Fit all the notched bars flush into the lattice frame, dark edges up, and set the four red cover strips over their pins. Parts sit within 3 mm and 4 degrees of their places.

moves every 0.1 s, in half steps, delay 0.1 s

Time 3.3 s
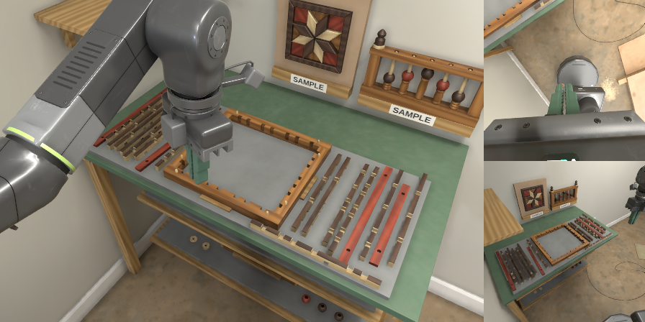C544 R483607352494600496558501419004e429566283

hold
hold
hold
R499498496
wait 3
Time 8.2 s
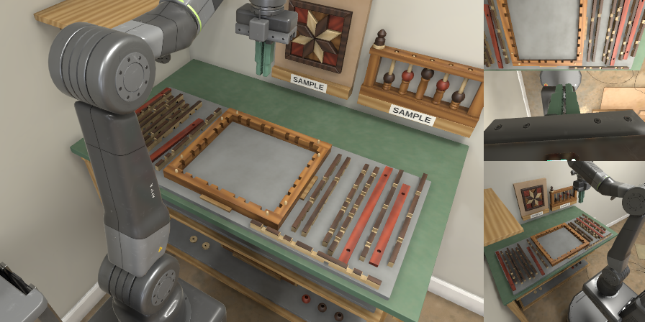C544 R511608428497600494589500455004e455564360

hold
R507504498
R519514497
R547536494502502501500
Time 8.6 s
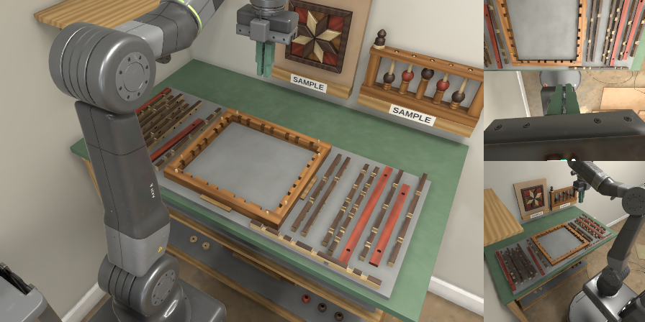C544 R512608428497600494589500455004e456564361

R575556491502504501512
R592574489502504499500
R598584489
R596590488502504499500
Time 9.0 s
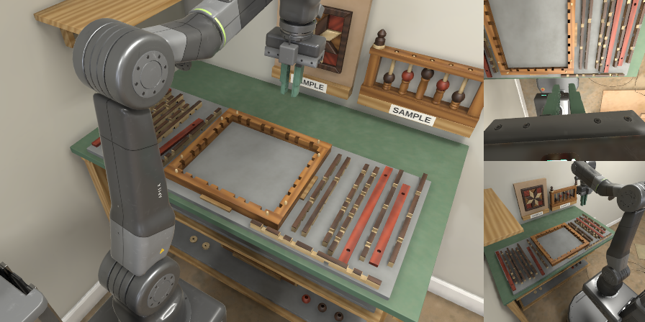C544 R528621426497600495588501453016e461565365

R594596488502504499500
R590598489503504497500
R586602489501504496500
R581604490501504496500
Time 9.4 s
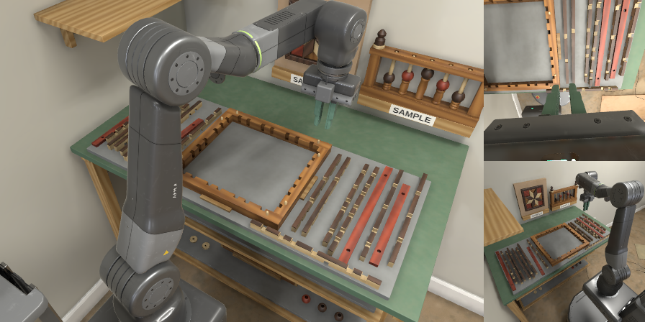C544 R548642423497600497587501450016e473569372

R577608491502504499500
R570612492502504499500
R566616493503504497500
R562618494503504497500
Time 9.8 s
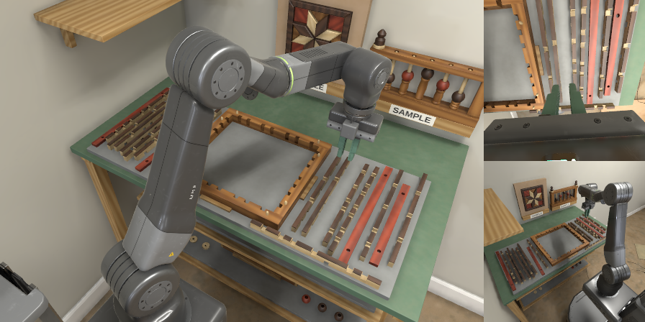C544 R564666422498600498585501448016e487575380

R556618492503504497500
R547612494
R536598495501504498500
R523568498
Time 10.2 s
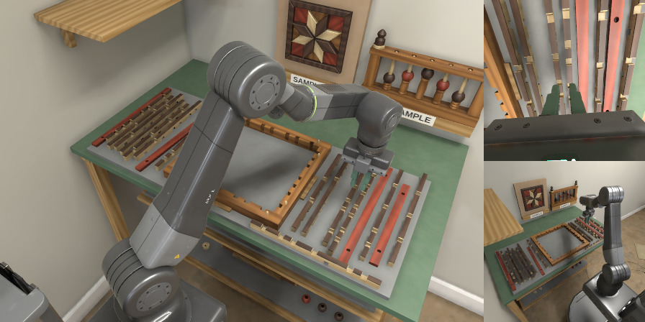C544 R576690420499600499584501446016e501585386

R511536499
R502510499
R498502499501500498500
hold
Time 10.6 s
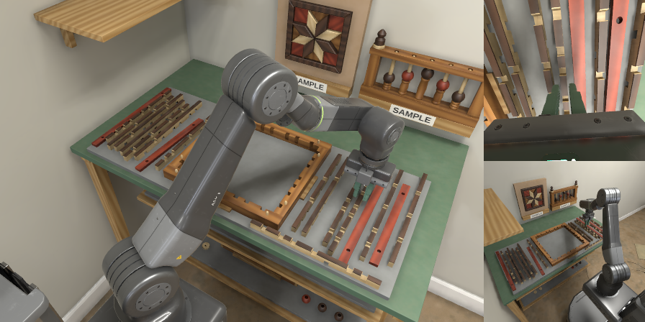C544 R579698420499600499583500445016e507590389

hold
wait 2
R496496499
hold
R496498499
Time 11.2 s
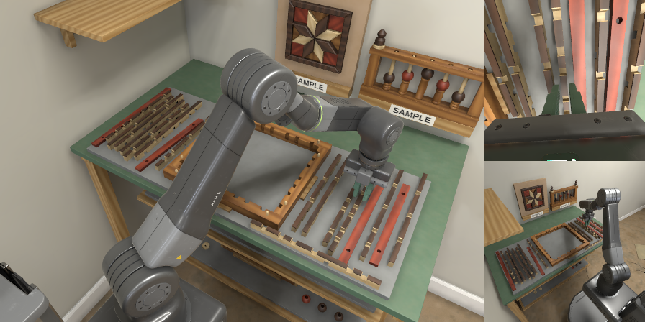C544 R579698420500600500583500445016e507590389

hold
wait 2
R498508499
R498518499
R498526499
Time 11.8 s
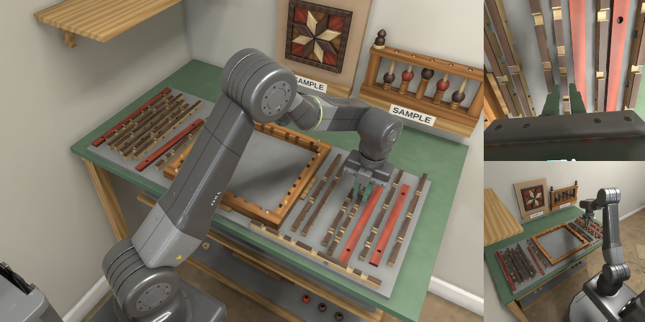C544 R578698420500600500583500445016e507590389

R498524499
R498520499502500499500
R496514499
hold
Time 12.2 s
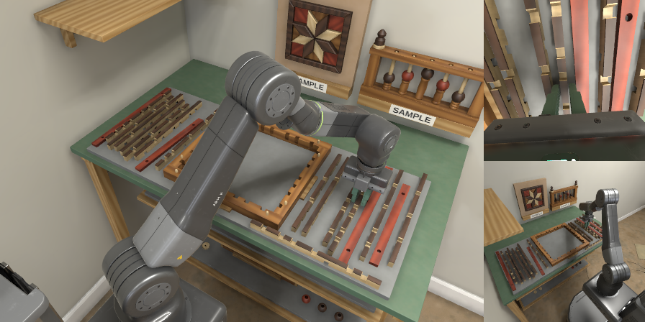C544 R579704420500600500583500445016e508592390

hold
R498498499500500500484
hold
hold
hold
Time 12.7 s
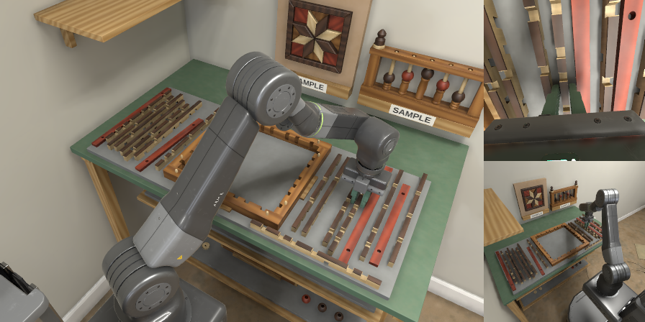C544 R578705420500600501583500445016e509592390

hold
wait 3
R498480499
R498460499
R494436500500502500500
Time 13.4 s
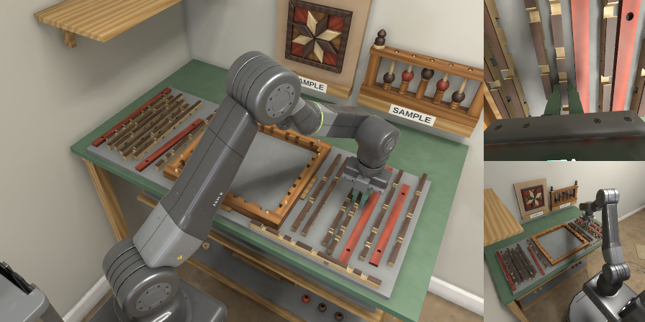C544 R578702420500600501583500445011e508592390

R485426502500508500500
R458444512500522500500
R428470520500540500500
R397488531500556500500
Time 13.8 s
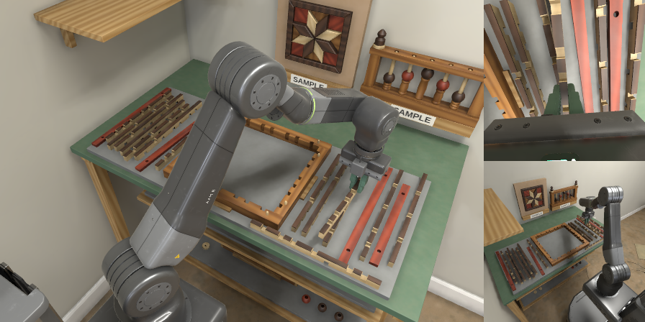C544 R573691422500600501576500436011e502585387

R377496536500568500500
R368498538501572498500
R366498537501574498500
R366498537502576501500
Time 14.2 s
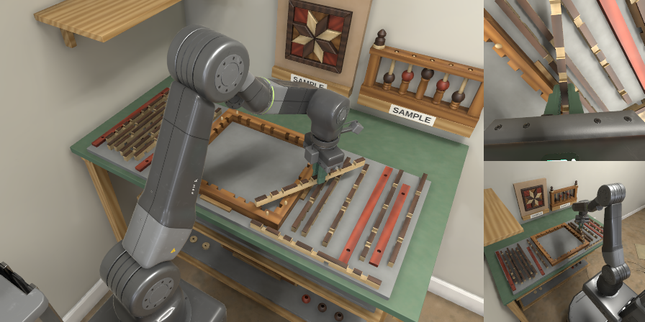C544 R547690430502600500537499407011e486578387

R368498538502576501500
R368498538502574501500
R368500538500574500500
R380510532500568500500
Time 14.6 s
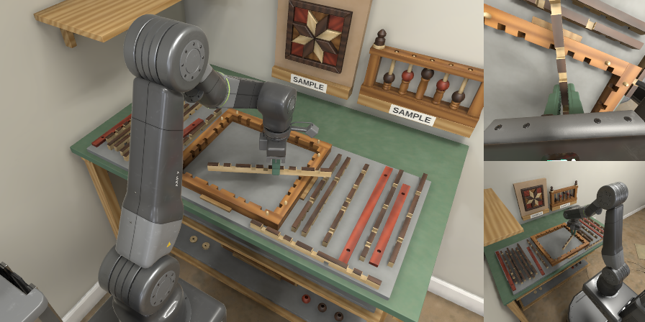C544 R519690438503600500482500402011e471572386

R399520529500556500500
R435522520502538501500
R466518510502520501500
R489508501
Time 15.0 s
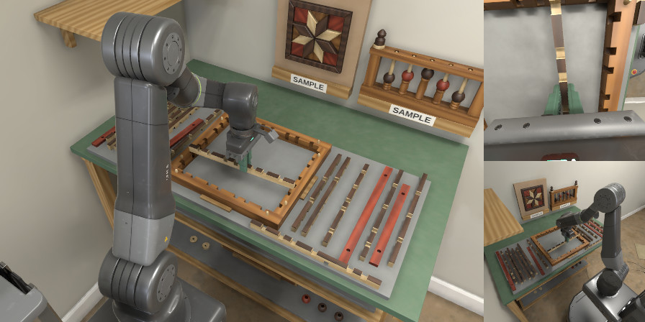C544 R501694443503600499449500414011e463572387

R496502499499502502500
hold
hold
hold
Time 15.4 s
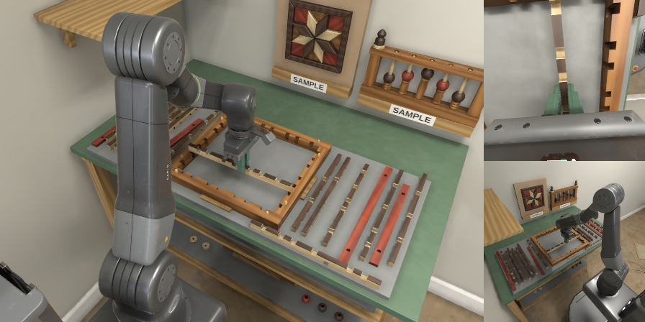C544 R500695444502600498447500415011e462572388

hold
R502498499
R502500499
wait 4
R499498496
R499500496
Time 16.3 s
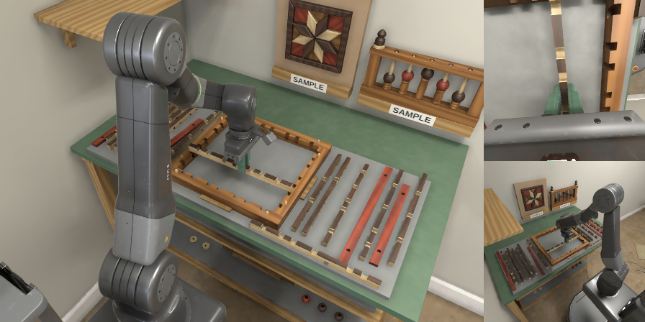C544 R500695444502600498447500415011e463572389

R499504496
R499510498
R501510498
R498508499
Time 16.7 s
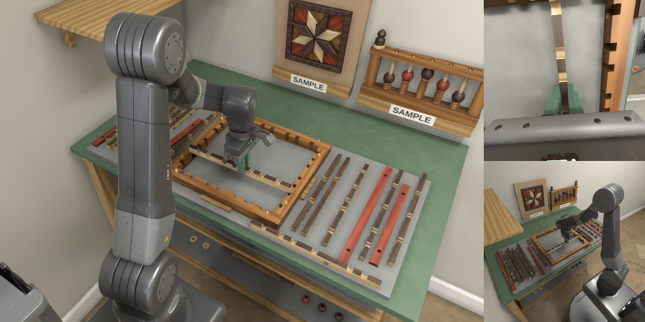C544 R500696443502600498447500415011e463572389

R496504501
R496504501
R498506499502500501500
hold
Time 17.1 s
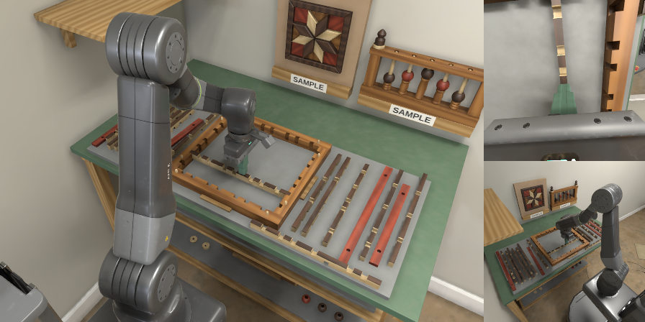C544 R500697444502600498447500415000e463573390

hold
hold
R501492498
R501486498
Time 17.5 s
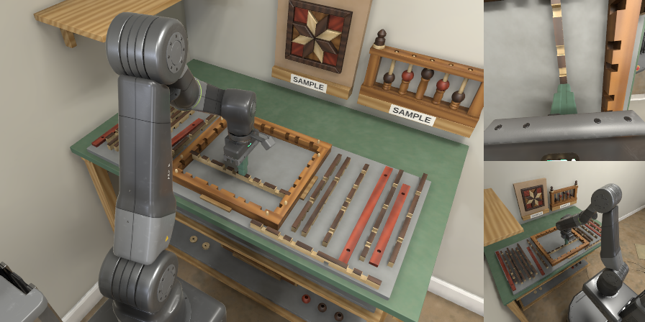C544 R500698443502600499447500415000e463573390

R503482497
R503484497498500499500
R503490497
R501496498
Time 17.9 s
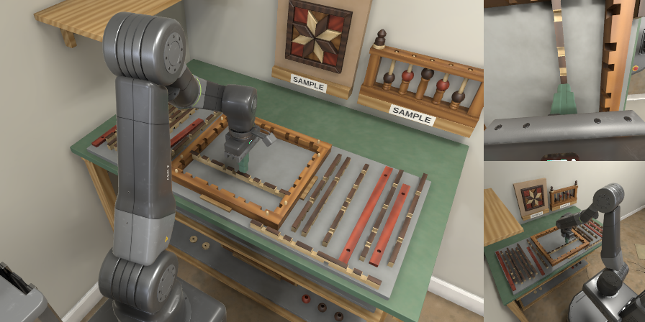C544 R500695443502600498447500415000e463572388

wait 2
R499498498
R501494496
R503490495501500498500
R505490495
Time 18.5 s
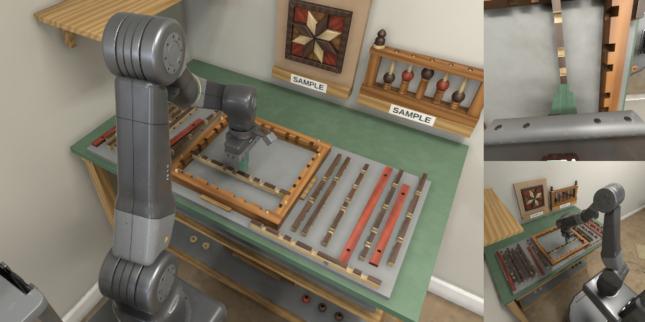C544 R501694443502600498447500415000e463572388

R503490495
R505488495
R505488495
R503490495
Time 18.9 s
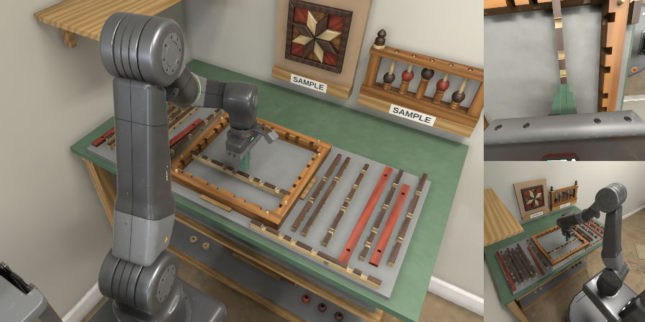C544 R502692442503600498447500415000e462571386

R503490495
R503496495499500498500
R501504496
R501510498
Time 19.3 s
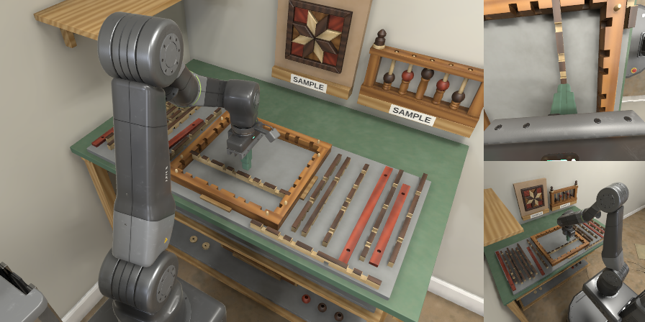C544 R503691441504600498447500415000e462571385

R500512500
R500512500
R499510498
R499508498
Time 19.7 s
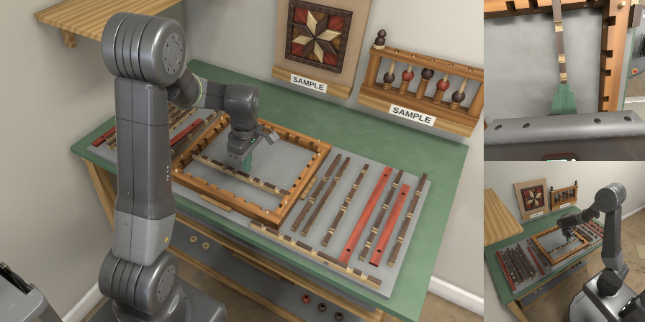C544 R503693442504600498447500415000e463571387

R499510498
R500510500
R500508500
R501508498
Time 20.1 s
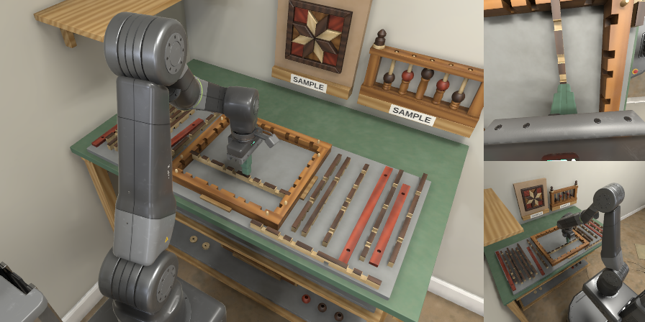C544 R503696441504600498447500415000e463572388

R499508498
hold
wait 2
R501500498
R498502499
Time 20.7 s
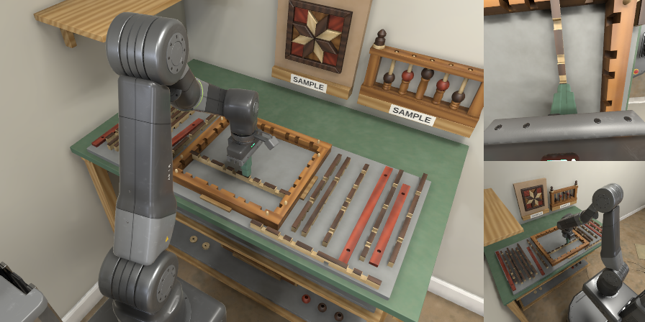C544 R502697441504600498447500415000e464572389

hold
R496500501
hold
R496500501
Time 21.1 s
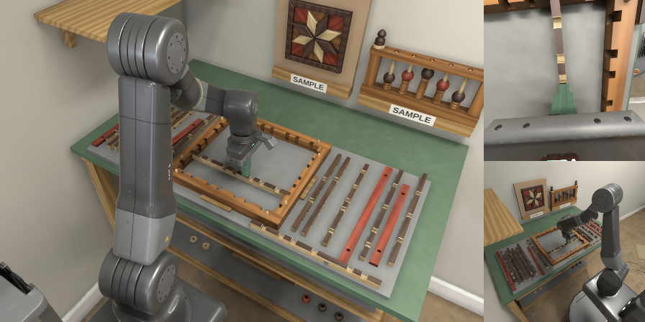C544 R502697442504600498447500415000e463573390

hold
R496500501
hold
R496498501
